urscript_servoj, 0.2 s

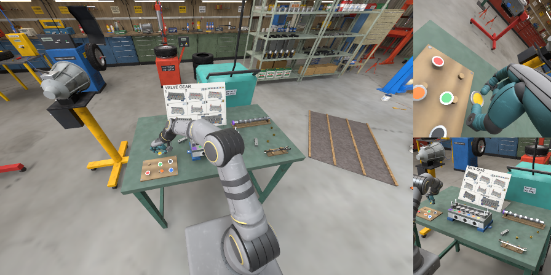R joints -7 39 18 81 27 39 -68, 537 266 76, 1 1 -100, 37 93 1, 10, tips 14 22 91, 15 54 92, 5 37 54. Torso joints 537. Base. Camera 19 139 652, 69 -18 -70, -24 -97 0
servoj([-0.1293, 0.6857, 0.3058, 1.4062, 0.4756, 0.6799, -1.1830])
rq_move(222)
set_thumb([0.014, 0.022, 0.091])
set_index([0.015, 0.054, 0.092])
set_middle([0.005, 0.037, 0.054])
set_torso([0.537])
set_base([0.000, 0.000, 0.0000])

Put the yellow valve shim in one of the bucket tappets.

servoj([-0.0265, 0.5253, 0.2707, 1.5085, 0.5010, 0.7280, -1.1328])
rq_move(255)
set_thumb([0.014, 0.027, 0.089])
set_index([0.016, 0.048, 0.090])
set_middle([0.005, 0.038, 0.053])
